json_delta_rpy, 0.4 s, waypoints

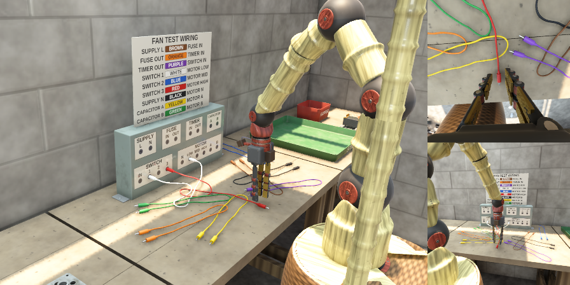R 409 -166 50, -5 0 -100, -3 -100 0, 32. Base. Camera -177 928 681, 55 -76 -35, -80 -60 4

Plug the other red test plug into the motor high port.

{"arm": {"position": {"x": -0.3, "y": -0.7, "z": -30.8}, "rotation": {"roll": -0.1, "pitch": -0.2, "yaw": 0.2}, "grip": 0.19}}
